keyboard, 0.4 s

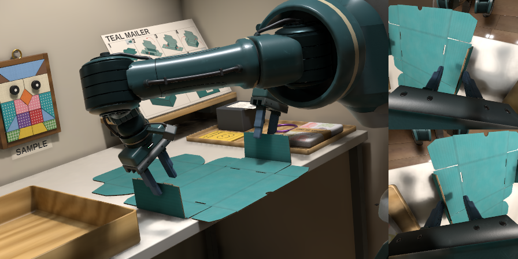R 136 417 1594, -29 91 -31, -61 -42 -67, 47. L -118 417 1304, 28 91 31, -61 42 -67, 46. Base. Camera 1273, -3 23 97, 99 12 0

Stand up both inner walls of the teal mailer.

R> d21 f6 w23 i7 l7 z3 L> a22 f7 s23 k7 j7 z4
